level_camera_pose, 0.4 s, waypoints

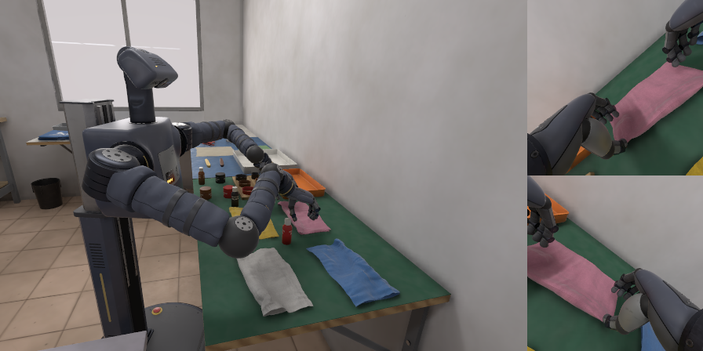R 155 464 905, 12 99 8, 95 -14 27, 43, tips 15 18 125, 21 76 126, 4 76 125, -12 77 122, -28 79 109. L 105 464 1085, 14 99 -1, -98 13 -13, 43, tips 14 -18 124, 21 -76 125, 4 -76 125, -13 -76 122, -28 -78 109. Base. Camera 522, 1 33 95, 100 -3 0
R539616476512599508595486527043t500500500i500500500m500500500r500500500l500500500 L526616521514599499402513487043t500500500i500500500m500500500r500500500l500500500 B500500500

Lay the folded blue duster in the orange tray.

R543598471507600506596492527044l500499499 L530598517508600498401508487043r500499500l500499500
